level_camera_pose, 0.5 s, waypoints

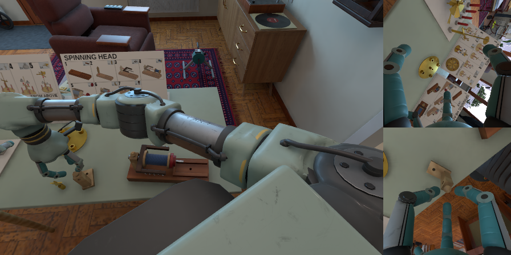R -381 532 252, 4 99 -9, 38 -10 -92, 32, tips 0 -24 147, 21 12 147, -20 12 146. L -564 449 220, -53 64 56, -80 -59 -9, 138, tips 0 77 147, 67 -39 147, -67 -38 146. Base. Head -32 52. Camera 1429, 0 79 61, 100 0 0
R405633313504599491538490408032t500500500i500500500m500500500 L359612305447564556420441491138t500500500i500500500m500500500 B500500500 E500500

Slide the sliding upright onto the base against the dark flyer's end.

R405637312504599491538490408032 L359612305448565555419442492138m500499500 B500500501
